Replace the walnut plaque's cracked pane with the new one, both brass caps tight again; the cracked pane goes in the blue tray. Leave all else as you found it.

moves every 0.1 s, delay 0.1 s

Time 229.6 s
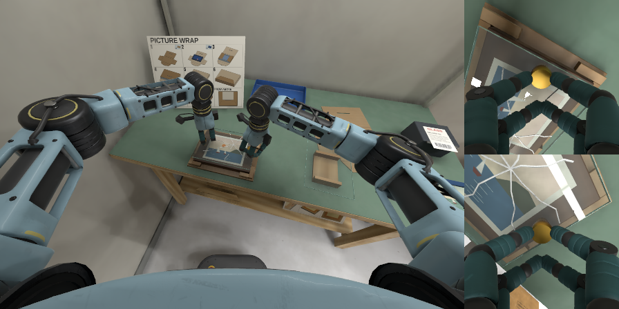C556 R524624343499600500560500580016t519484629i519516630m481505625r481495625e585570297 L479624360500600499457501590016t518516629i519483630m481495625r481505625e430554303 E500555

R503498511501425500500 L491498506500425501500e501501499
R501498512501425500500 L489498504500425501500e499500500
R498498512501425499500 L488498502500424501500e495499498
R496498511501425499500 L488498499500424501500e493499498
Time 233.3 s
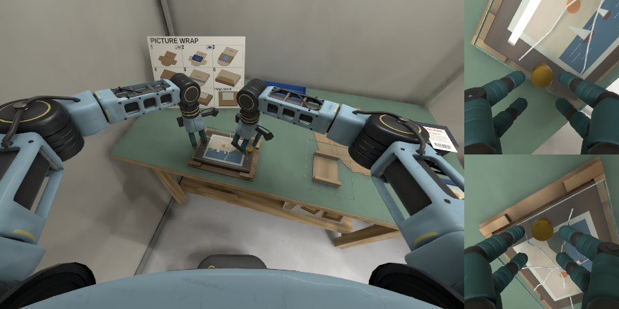C556 R517624350500600501425500434037t519474631i519527631m481526631r481475631e577562302 L470624357500600500524500403036t518526631i519474631m481474631r481526631e420553301 E500555

R512500502500575501500 L502500511500575500500
R512500499500575501500 L505500509501575500500e515502505
R512499497500575501500 L508499508501575500500e516501505
R511499494499575500500 L509499506501575500500e516500505
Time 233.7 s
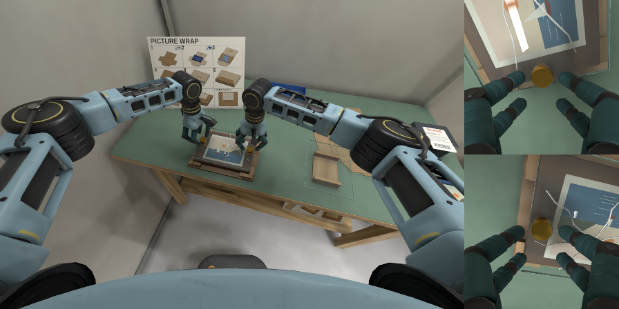C556 R521624351499600501401499515037t519474631i519527631m481526631r481473631e579564301 L471624361500600499441500420036t518526631i519474631m481474631r481526631e423554302 E500555

R511500492499575500500 L510499504500575500500e516502504
R508500490499575500500e509505496 L512499502500575500500e515502503
R507500489500576500500 L512499500500575499500e512502502
R504499488500576500500 L512499497501576499500e510501503
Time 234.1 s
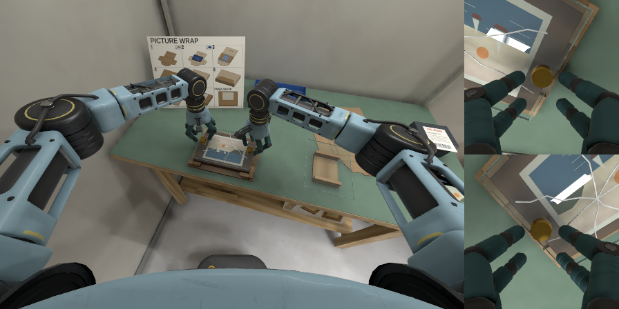C556 R524624349500600500448500586037t519474631i519527631m481526631r481473631e583566299 L475624363500600499400500494036t518526631i519474631m481474631r481526631e428553303 E500555

R502499487500575501500 L511499495501576499500
R499499487500575501500 L510499492501576500500
R496500487500575501500 L508499490501575500500
R493500489500575500500 L506500488500575500500e499500500
